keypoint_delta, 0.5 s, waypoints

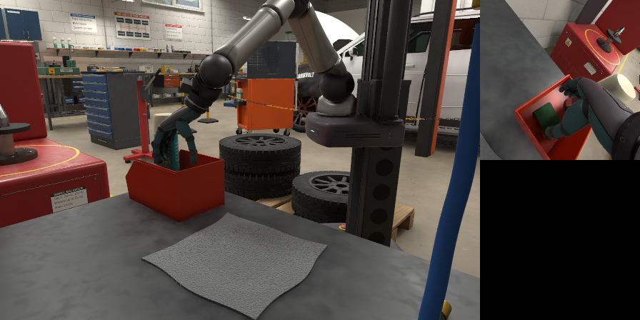R -163 213 807, 3 99 -12, -95 7 31, 84, tips 15 -3 124, 21 96 125, 4 97 125, -13 97 122, -27 97 106. Camera 346, 0 26 97, 100 0 0

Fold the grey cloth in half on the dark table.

R535456444512505544492499481t500500500i500500500m500500500r500500500l500500500
